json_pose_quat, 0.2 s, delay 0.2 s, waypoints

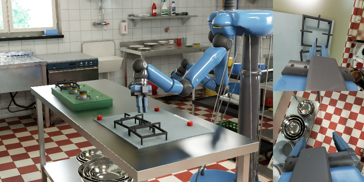R 396 -368 35, 51 -25 -82, -43 -90 0, 94. L 497 655 137, -9 36 -93, 85 51 11, 19. Base. Camera 300 2438 650, 12 -97 -23, -99 -12 -1
{"right": {"position": [0.396, -0.368, 0.035], "rotation": [0.066, 0.931, -0.212, 0.289], "gripper": 0.094}, "left": {"position": [0.497, 0.655, 0.137], "rotation": [0.130, -0.477, -0.858, -0.137], "gripper": 0.019}, "base": [0.000, 0.000, 0.000]}

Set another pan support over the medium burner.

{"left": {"position": [0.488, 0.664, 0.110], "rotation": [0.154, -0.464, -0.868, -0.086]}, "base": [0.001, 0.000, -0.001]}
